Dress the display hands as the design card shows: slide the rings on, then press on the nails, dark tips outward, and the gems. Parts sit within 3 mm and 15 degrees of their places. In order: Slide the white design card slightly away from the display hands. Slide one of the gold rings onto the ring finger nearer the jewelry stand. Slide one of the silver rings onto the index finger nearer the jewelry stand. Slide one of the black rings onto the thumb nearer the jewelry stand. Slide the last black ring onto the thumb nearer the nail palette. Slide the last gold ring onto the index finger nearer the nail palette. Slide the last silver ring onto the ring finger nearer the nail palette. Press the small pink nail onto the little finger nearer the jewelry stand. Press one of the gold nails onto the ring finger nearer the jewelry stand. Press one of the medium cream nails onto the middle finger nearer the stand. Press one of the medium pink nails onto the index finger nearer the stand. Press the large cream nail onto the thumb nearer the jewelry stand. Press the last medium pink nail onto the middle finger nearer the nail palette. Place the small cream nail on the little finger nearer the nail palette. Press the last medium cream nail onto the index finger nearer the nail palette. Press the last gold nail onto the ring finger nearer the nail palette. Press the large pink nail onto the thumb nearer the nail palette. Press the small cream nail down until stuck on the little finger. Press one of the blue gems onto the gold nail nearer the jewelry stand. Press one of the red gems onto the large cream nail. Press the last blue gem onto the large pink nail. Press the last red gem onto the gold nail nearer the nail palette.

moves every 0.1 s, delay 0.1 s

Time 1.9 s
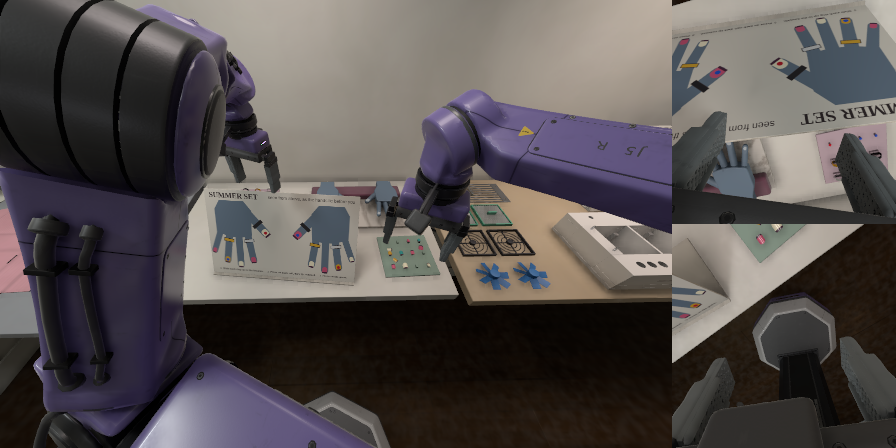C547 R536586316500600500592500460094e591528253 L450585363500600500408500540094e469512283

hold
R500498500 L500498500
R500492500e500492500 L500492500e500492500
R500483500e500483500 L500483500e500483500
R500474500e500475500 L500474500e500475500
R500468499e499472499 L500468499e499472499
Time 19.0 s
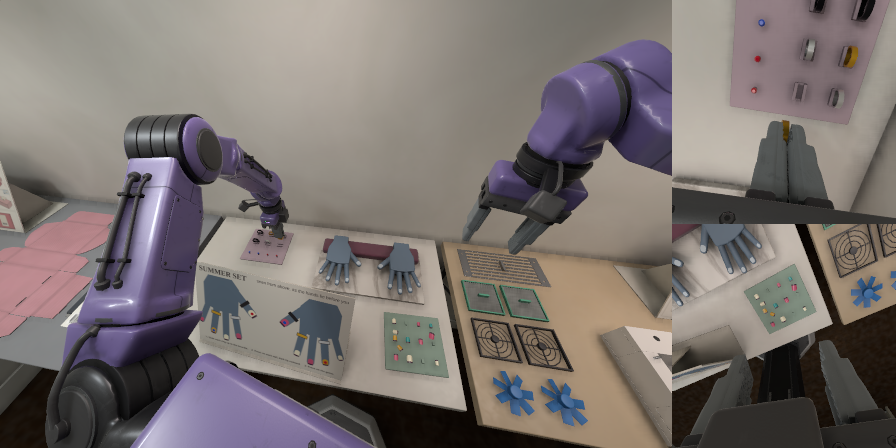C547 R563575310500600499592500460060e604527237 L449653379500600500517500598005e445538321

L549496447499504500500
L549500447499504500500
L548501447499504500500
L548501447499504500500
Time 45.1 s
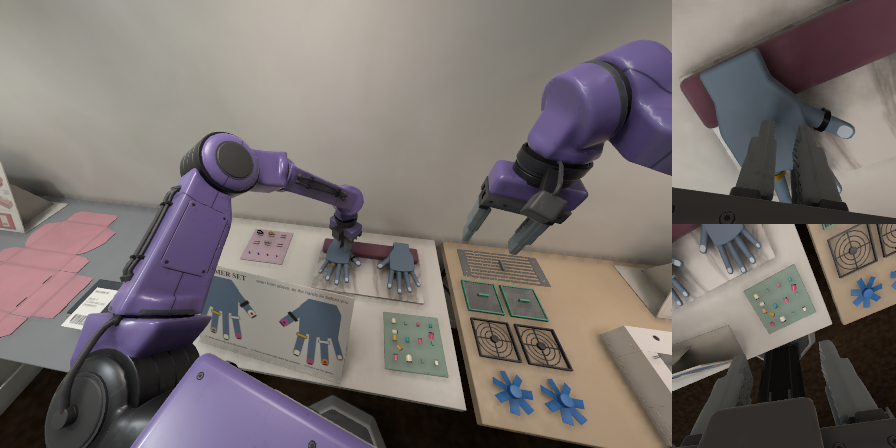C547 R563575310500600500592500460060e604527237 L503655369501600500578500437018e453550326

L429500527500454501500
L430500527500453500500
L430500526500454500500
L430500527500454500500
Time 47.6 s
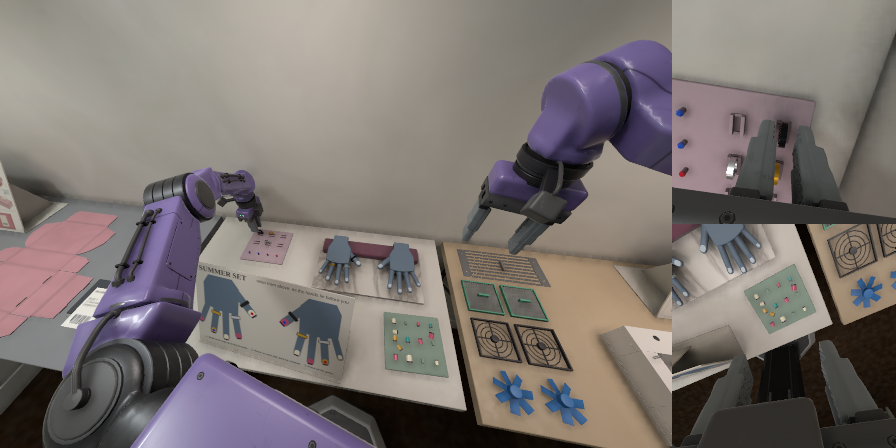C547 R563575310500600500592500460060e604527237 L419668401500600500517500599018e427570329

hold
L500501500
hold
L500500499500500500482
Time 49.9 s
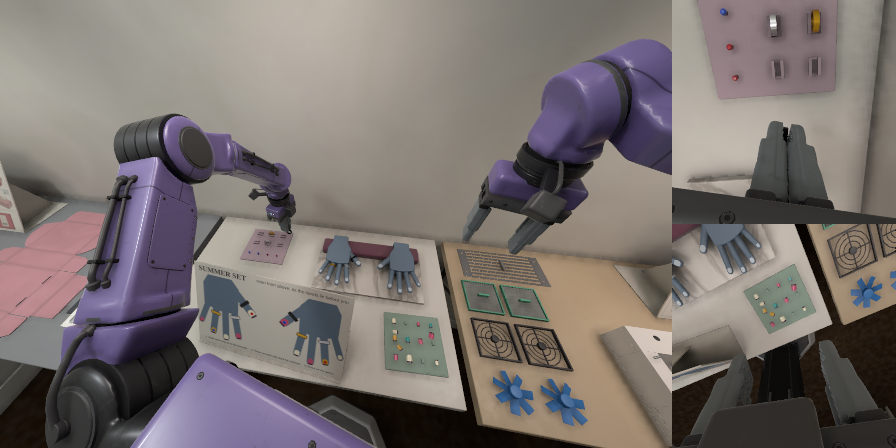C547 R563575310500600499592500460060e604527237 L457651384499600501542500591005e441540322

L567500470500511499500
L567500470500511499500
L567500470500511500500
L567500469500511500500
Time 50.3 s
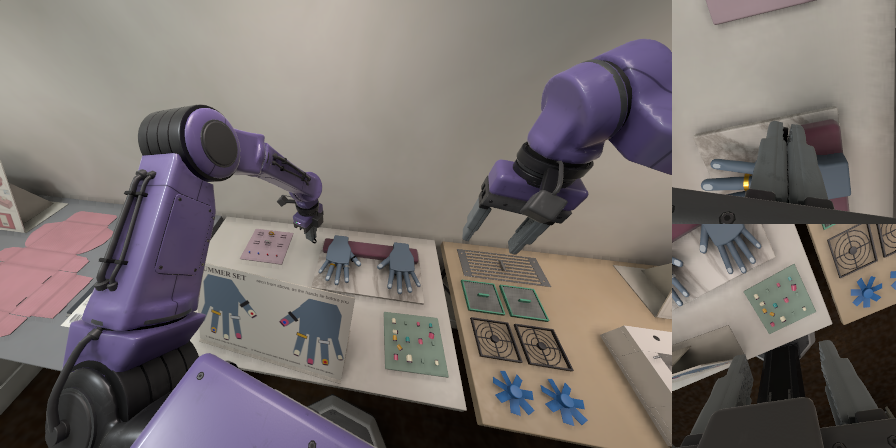C547 R563575310500600500592500460060e604527237 L480650374500600501554499584005e453537319

L567500469499511500500
L567500469499511500500
L567501470500511499500
L566504471500511499500
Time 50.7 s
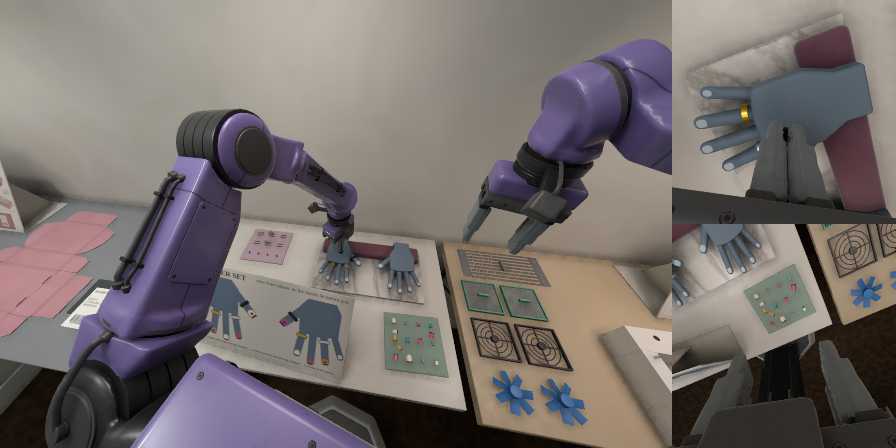C547 R563575310500600500592500460060e604527237 L503650363499600500565500576005e466537316

L560512473500511499500
L551519477500511500500
L533522485500509500500
L518520492500506499500
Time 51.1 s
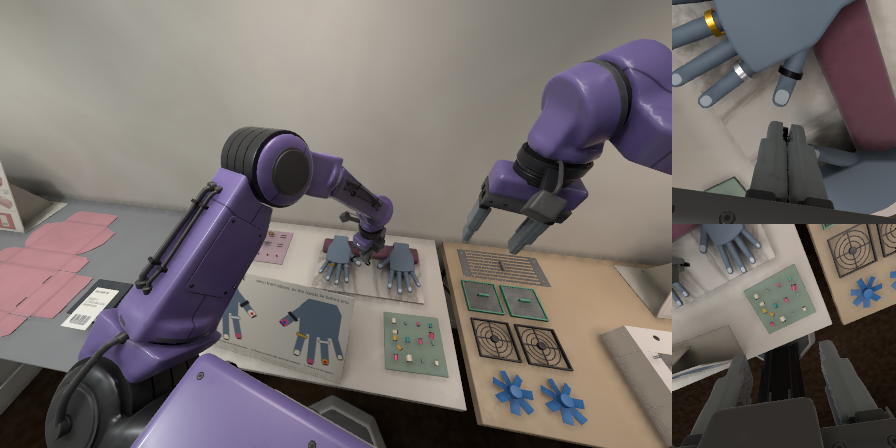C547 R563575310500600500592500460060e604527237 L525654353500600500574500567005e478542313

L506512498500503499500
L501506499
hold
hold
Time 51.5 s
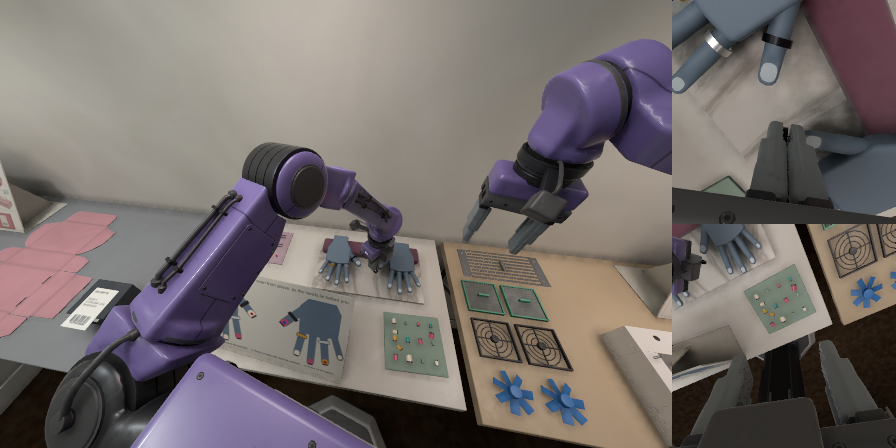C547 R563575310500600500592500460060e604527237 L529659351500600500578500563005e482546313

hold
L501502501
L501505502
L504507504
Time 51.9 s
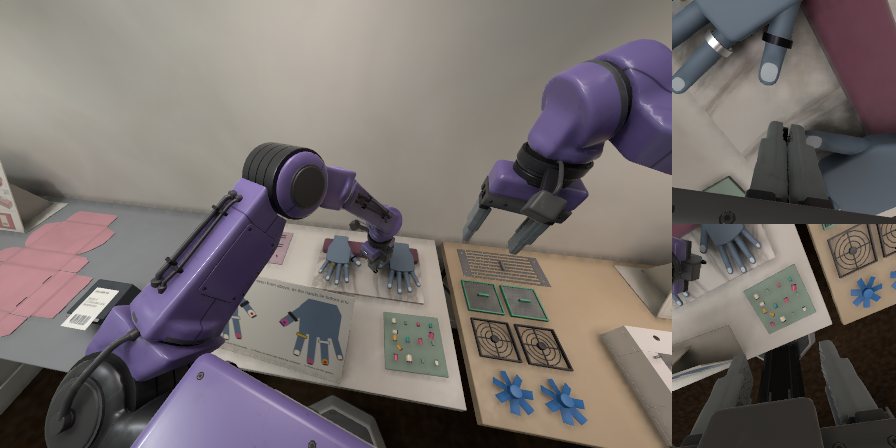C547 R563575310500600500592500460060e604527237 L529659351500600501578500563005e482546313

L507506506
L510504507
L511501509
L512500510
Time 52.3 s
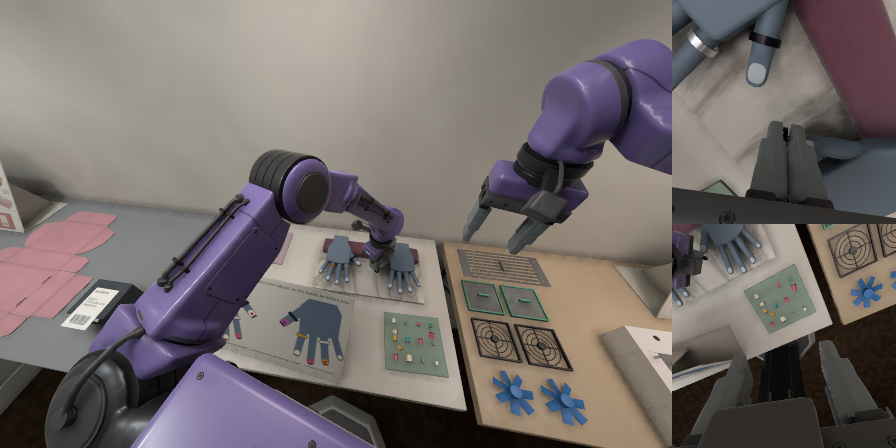C547 R563575310500600500592500460060e604527237 L531661353500600500578500563005e483550314

L514499512
L515500512
L516500513
L513501510
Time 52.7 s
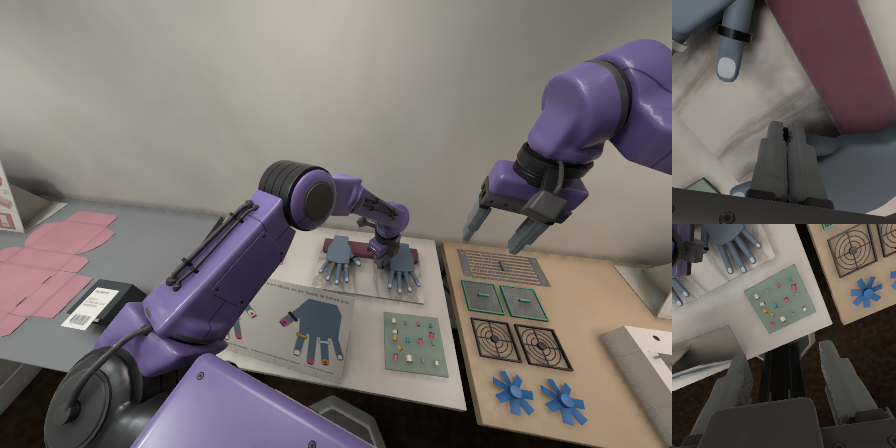C547 R563575310500600500592500460060e604527237 L536661357500600500578500563005e485554315

L509501507
hold
L501500501
hold
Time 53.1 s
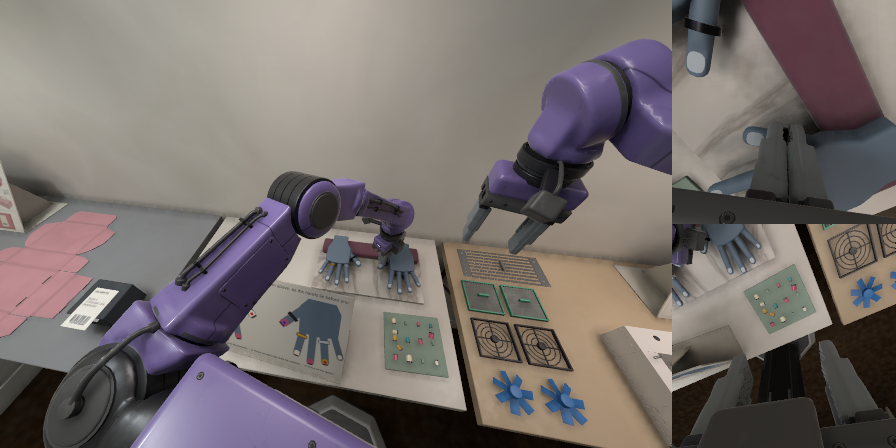C547 R563575310500600500592500460060e604527237 L539662360500600500578500563005e486559315

hold
hold
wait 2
L500500500500500500510
L500500500500500500507
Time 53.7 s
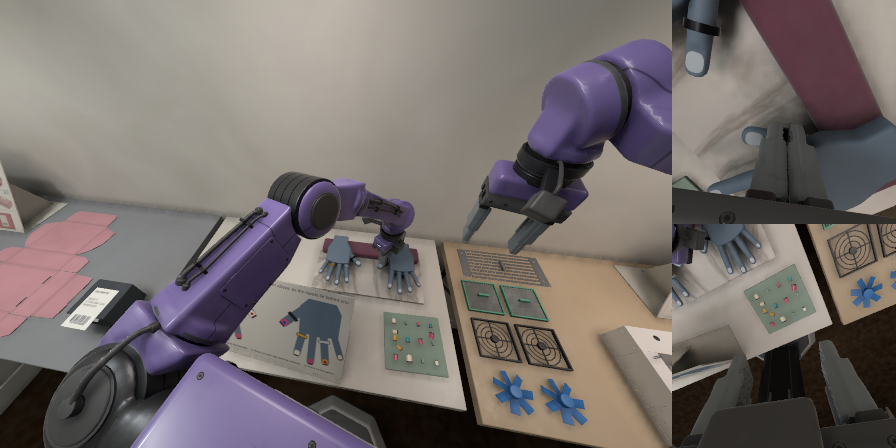C547 R563575310500600500592500460060e604527237 L540662360500600500578500563006e486559315

hold
hold
L501498500
L501494500
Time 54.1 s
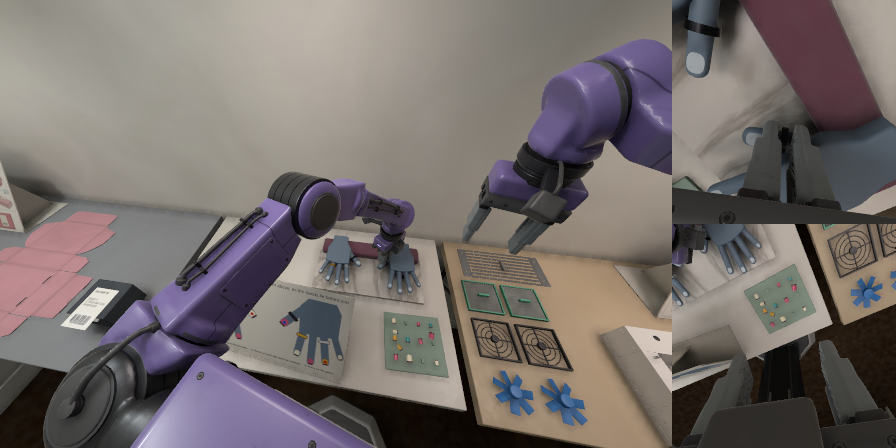C547 R563575310500600500592500460060e604527237 L539661360500600500578500563012e486559315

L497488501
L490484504500498500500
L474484509500495500500
L455487516500491500500
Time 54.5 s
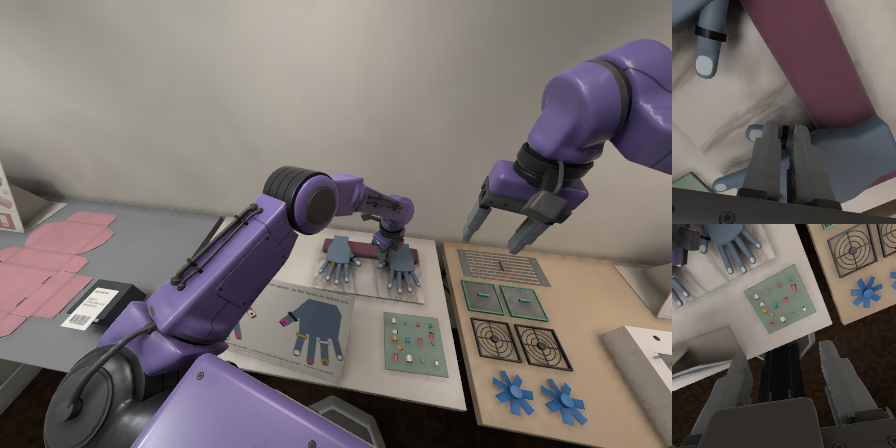C547 R563575310500600500592500460060e604527237 L538658361500600501577500564012e485556315

L440491522500489500506
L432495525500488500500e466479510
L430498525499488500500e466484510
L430500524499487500500e465488510
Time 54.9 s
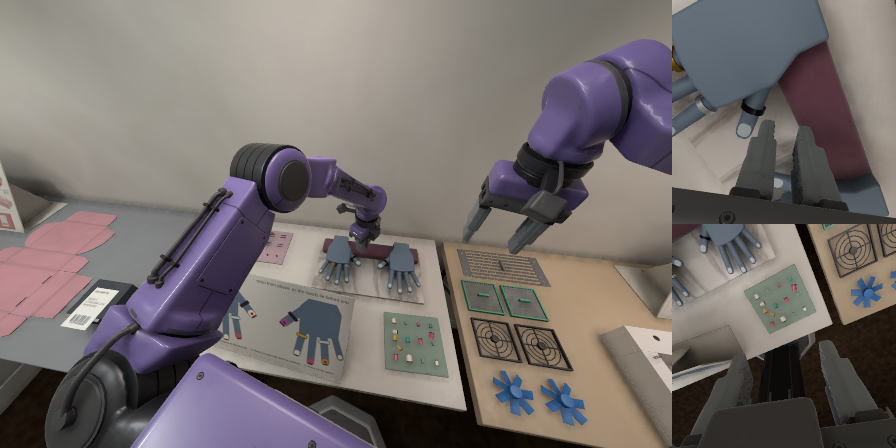C547 R563575310500600500592500460060e604527237 L518655368500600501568499573018e476548318

L431500524500487500500
L431500525500487501500
L431500525500488501500
L431500525500488501500
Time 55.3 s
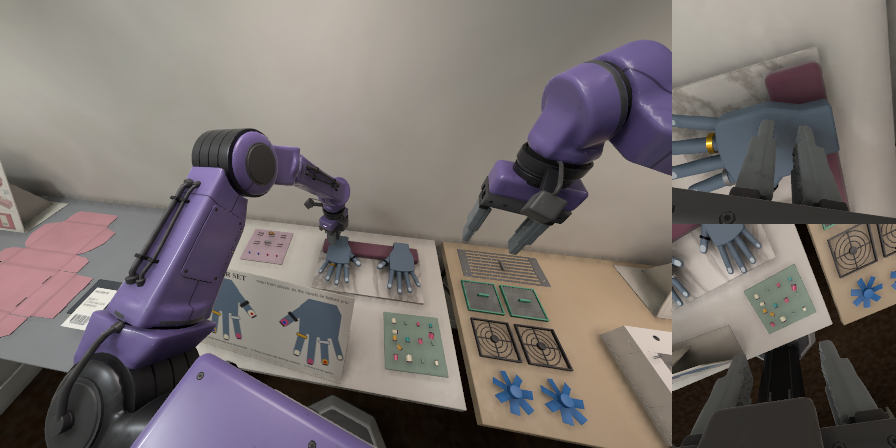C547 R563575310500600500592500460060e604527237 L494655377500600500556500583018e463545322

L431500525500487500500
L431500525500487500500
L431500525500487500500
L431500525500488501500
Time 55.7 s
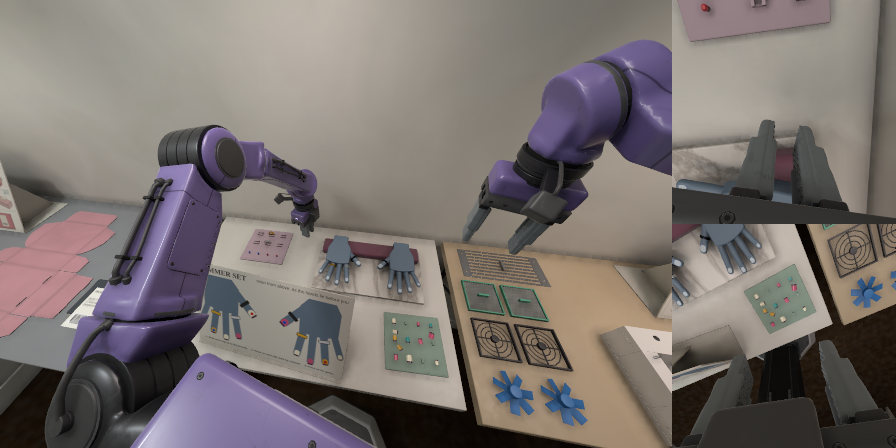C547 R563575310500600500592500460060e604527237 L470655385500600500543500590018e450545324

L432501525500488501500
L432503525500487501500
L437510523500487500500
L444519520500487500500
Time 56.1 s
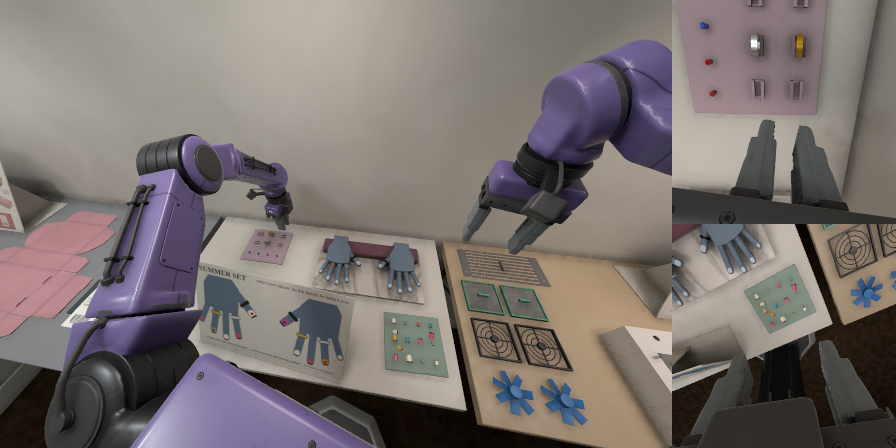C547 R563575310500600500592500460060e604527237 L447655394500600500529500596018e438550326

L459525514500489500500
L476525508501492500500
L491518504501495501500
L498510501
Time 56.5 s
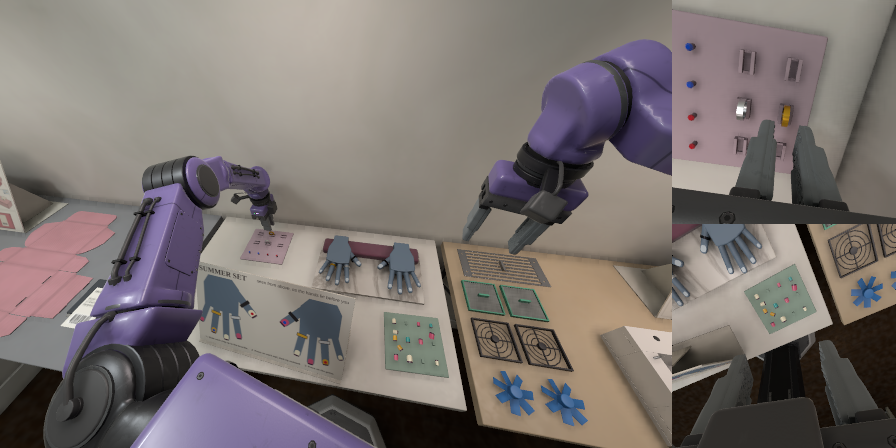C547 R563575310500600500592500460060e604527237 L433663398500600500517500599018e433561329

hold
L501500500
hold
hold
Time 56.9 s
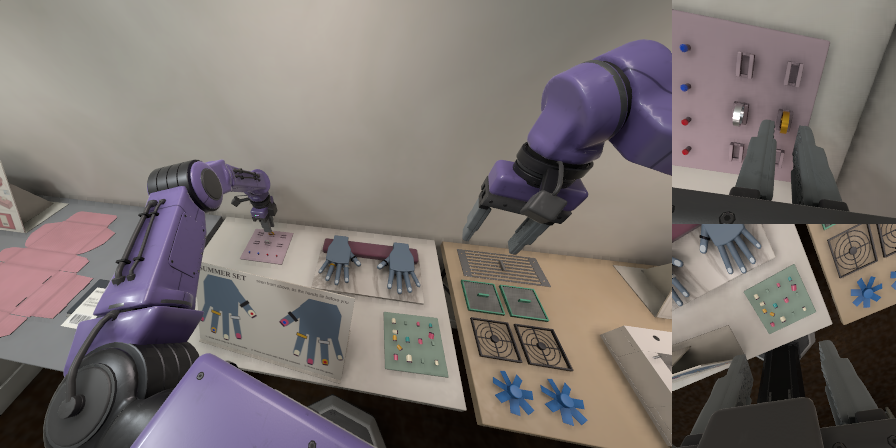C547 R563575310500600500592500460060e604527237 L433665399499600500515500599018e433563329

L500504500500500499500
L501508500
L501512500
L501513500
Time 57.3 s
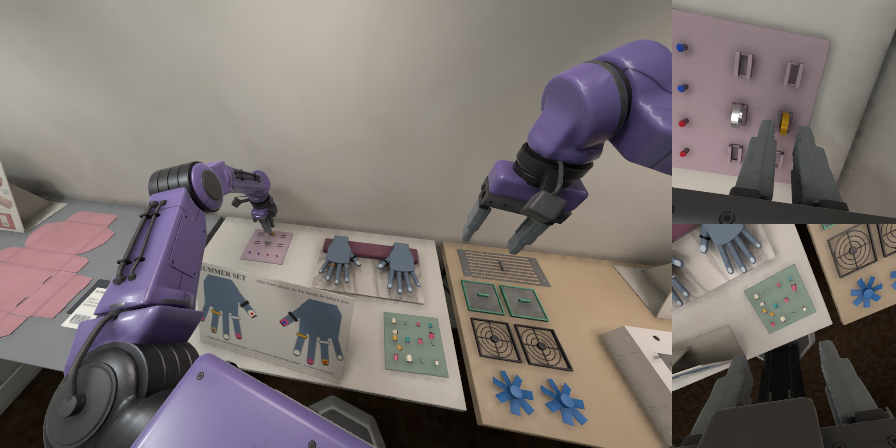C547 R563575310500600500592500460060e604527237 L433667399500600500515500599018e433564329

L500511500
L500508500
L500504500
L500501500
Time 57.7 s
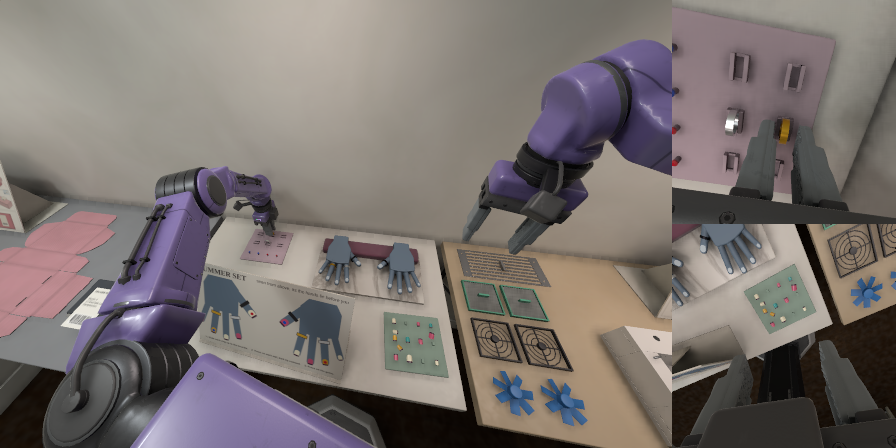C547 R563575310500600500592500460060e604527237 L433670399500600500515500599018e433567330

hold
L500500500500500500482
hold
L500500500
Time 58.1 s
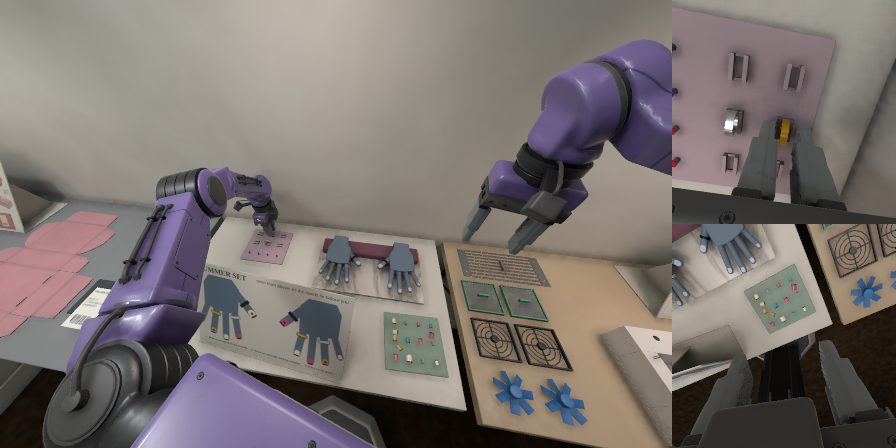C547 R563575310500600500592500460060e604527237 L433670399500600500515500599005e433567330

hold
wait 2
L500492499
L500484499
L501474499
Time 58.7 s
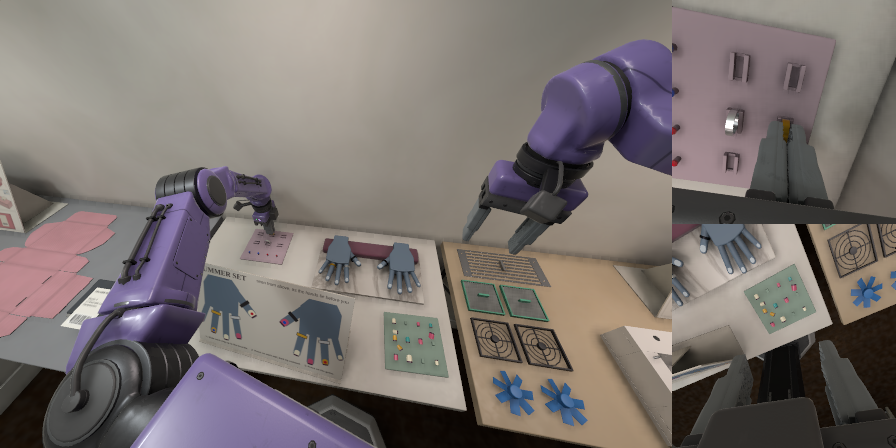C547 R563575310500600499592500460060e604527237 L433669399500600500515500599005e433567330

L505469497
L517461489500501500500
L532457479500502500500
L548465468499503500500
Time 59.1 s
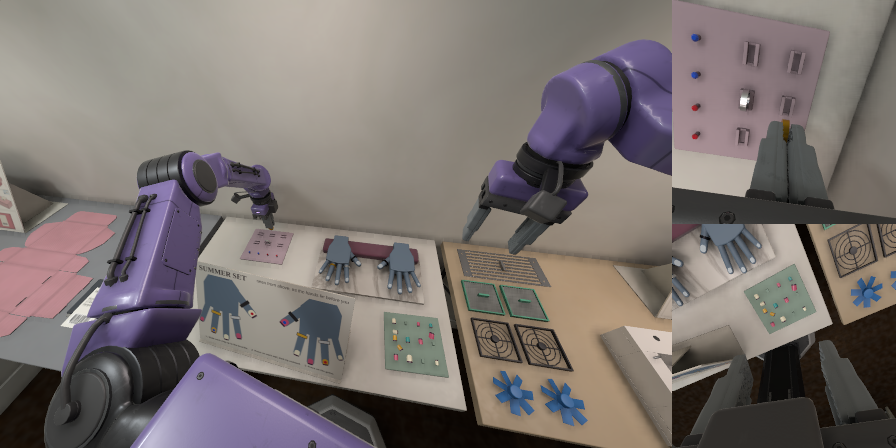C547 R563575310500600499592500460060e604527237 L436658397500600501516499599005e433558328

L558477461499503500500
L564491457
L565497457499502500500
L565500457499503500500e539478487
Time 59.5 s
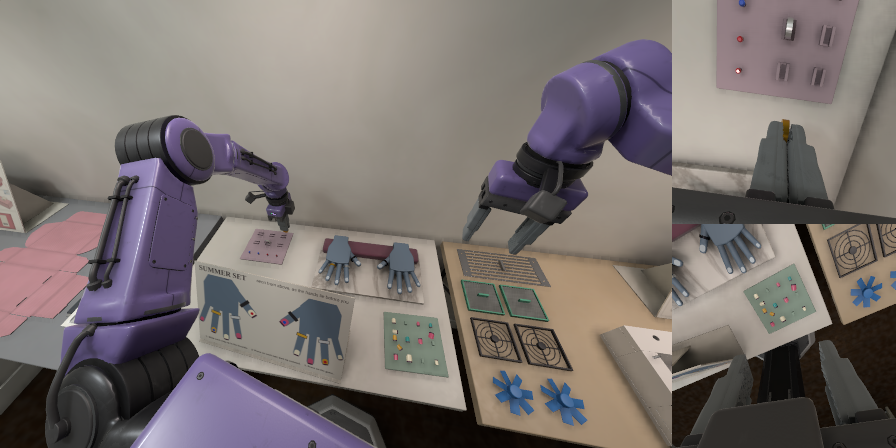C547 R563575310500600499592500460060e604527237 L455650384500600501519499598005e439542323

L565500457
L565500457500503499500
L565500457500502499500
L565500457500503500500
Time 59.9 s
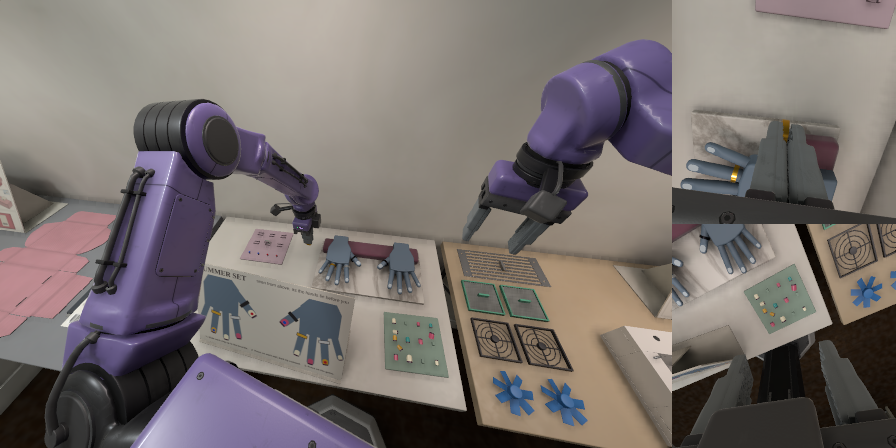C547 R563575310500600499592500460060e604527237 L478650370500600500522500598005e453534318

L565500457
L565500457499503500500
L565500457
L565500457499503499500
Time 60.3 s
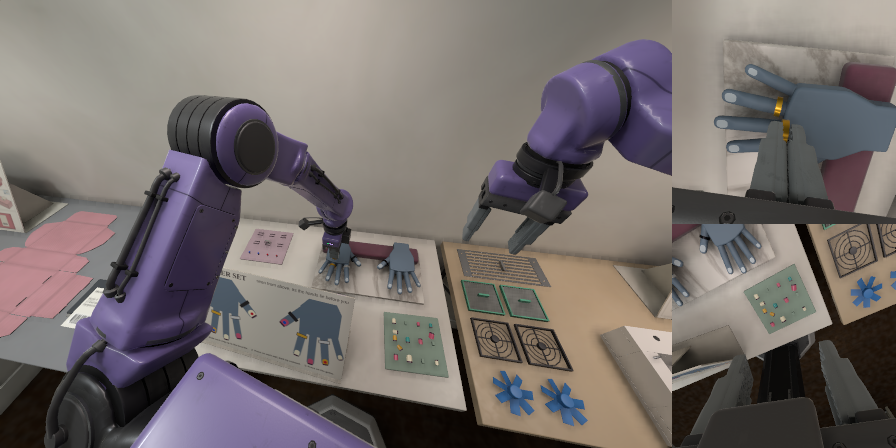C547 R563575310500600499592500460060e604527237 L500651355500600500525500597005e467531311

L565500457
L564501458500503499500
L563504458e531510484
L557512462500503500500e524517495
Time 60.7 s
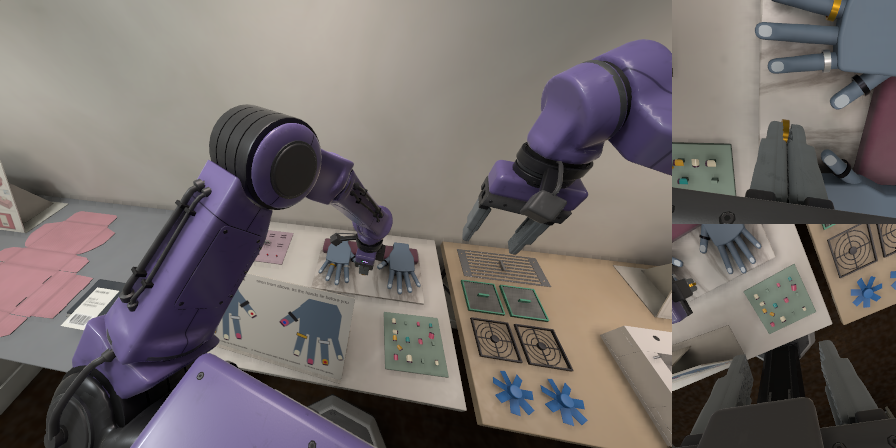C547 R563575310500600499592500460060e604527237 L523651340500600500528500596005e480532304

L549519468e517524505
L532523479500502499500e510524511
L518521489500501499500e504520512
L506513496
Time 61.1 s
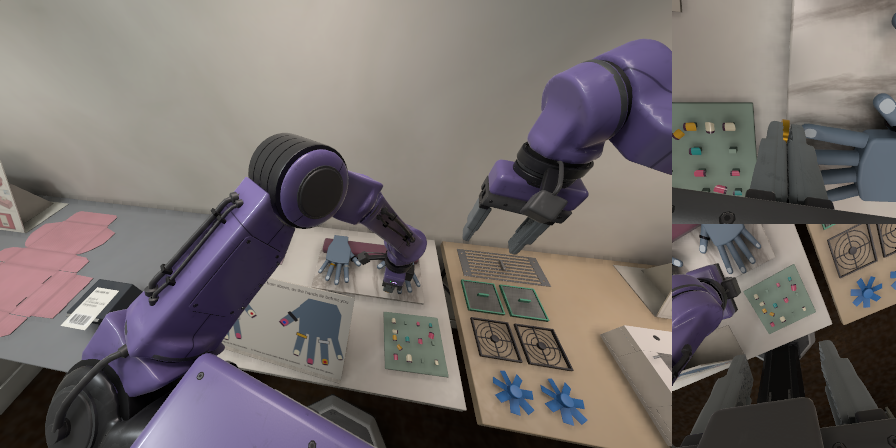C547 R563575310500600500592500460060e604527237 L538657330500600500530500595005e488539303

L501506500
hold
hold
hold
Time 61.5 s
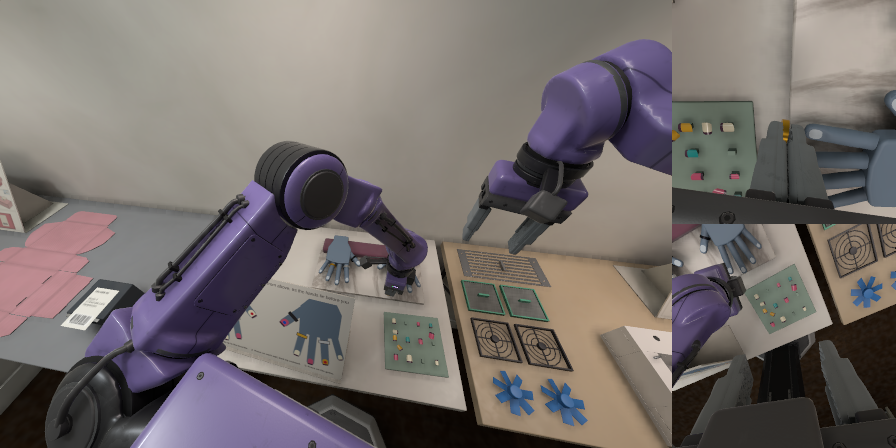C547 R563575310500600500592500460060e604527237 L539659329500600500530500595005e488542306

L500503501
L500505502e498506506
L501507505e497509509
L502505509e496510510
L503503512
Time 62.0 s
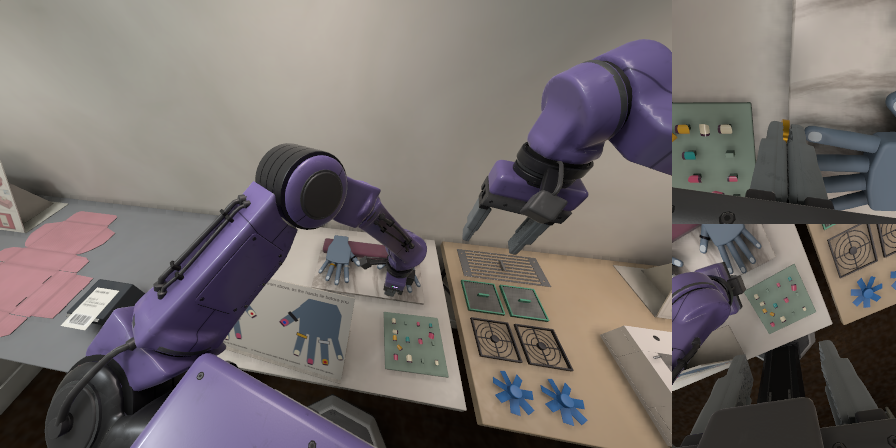C547 R563575310500600500592500460060e604527237 L539661330500600500530500595005e488544307

L504501513
L505500515
L506500517
L506500519
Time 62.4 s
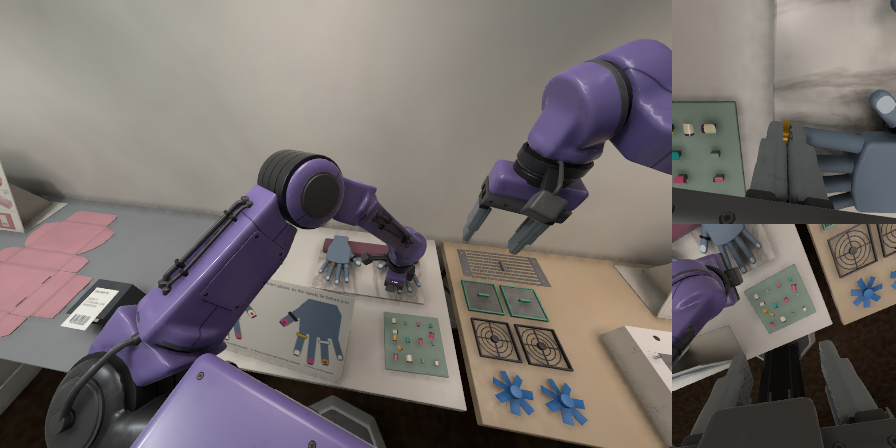C547 R563575310500600500592500460060e604527237 L541662334500600500530500595005e487547310

L506500520
L506500520
L506500519
L505500515
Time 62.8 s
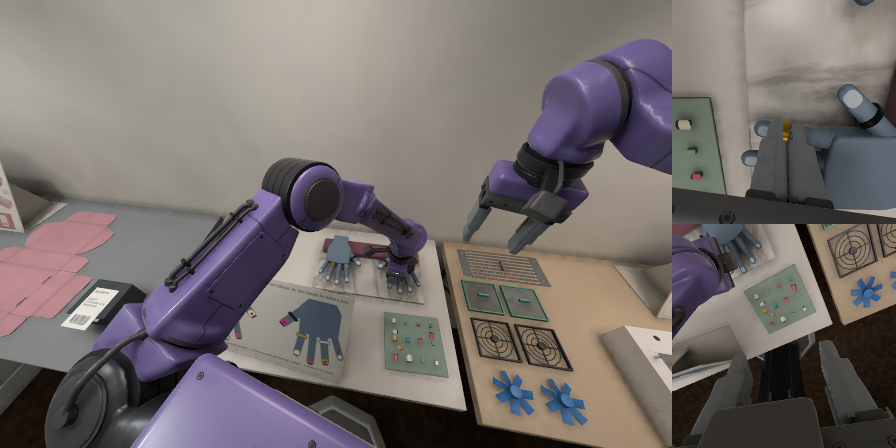C547 R563575310500600500592500460060e604527237 L543662341500600500531500595005e487551312

L504500510
hold
L501500502
hold
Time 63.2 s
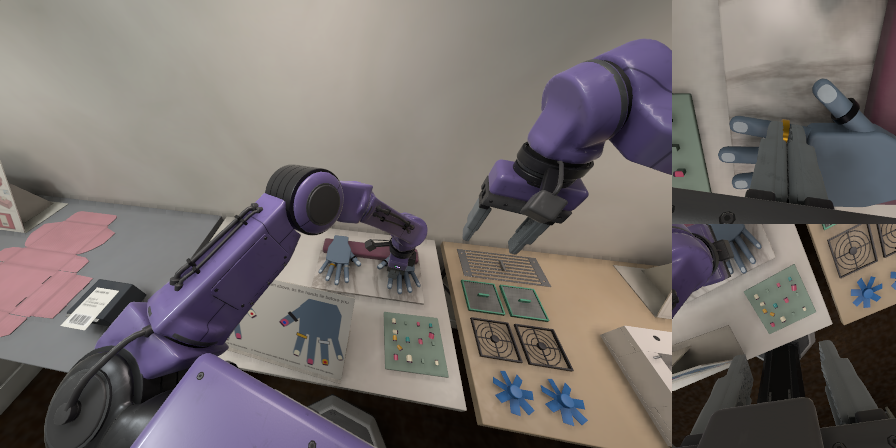C547 R563575310500600500592500460060e604527237 L544662345500600500530500595005e487554313

hold
hold
L500500500500501500510
L500499500500501500508
hold
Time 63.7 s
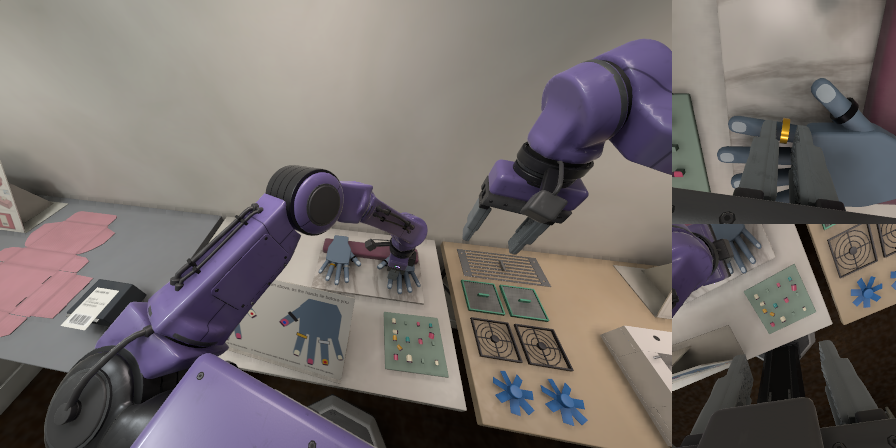C547 R563575310500600500592500460060e604527237 L544662345500600500531500595015e487554313

hold
L499499499
L499497498
L498496493
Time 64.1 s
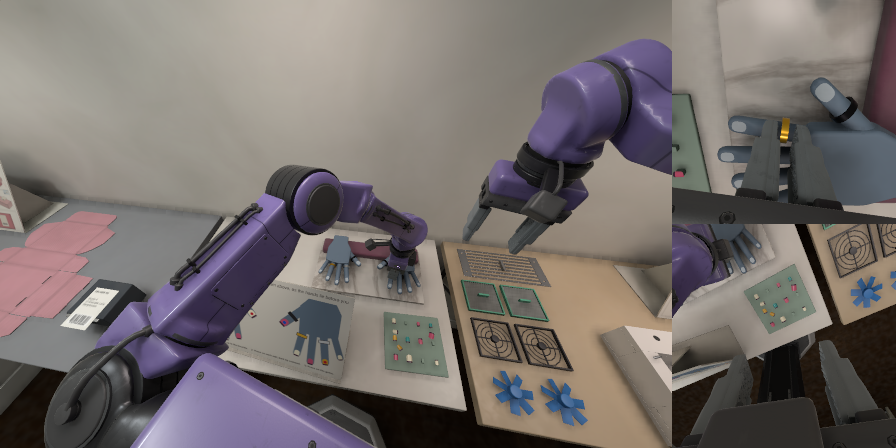C547 R563575310500600500592500460060e604527237 L544661345500600500531500595013e487554313

L496497486
L495499483
L495502486
L498503493
